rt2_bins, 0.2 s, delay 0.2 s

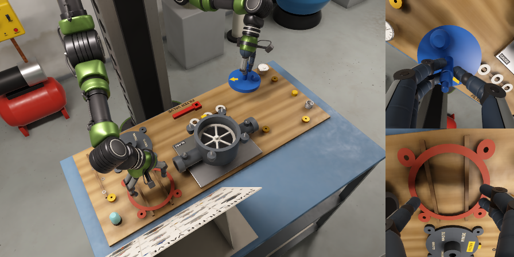R 598 -270 68, 0 0 -100, 0 -100 0, 90, tips 0 -54 146, 12 53 147, -12 53 147. L 414 248 148, 1 0 -100, 57 -82 0, 7, tips 0 12 145, 12 -13 147, -12 -12 146. Base. Camera 1060 -338 903, -54 28 -79, 52 86 -5

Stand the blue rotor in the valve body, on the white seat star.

0 128 128 128 128 128 128 72 128 128 128 128 128 128 128 128 128 145 104 142 129 129 101 255 128 128 128 128 128 128 128 128 128 128 128 128
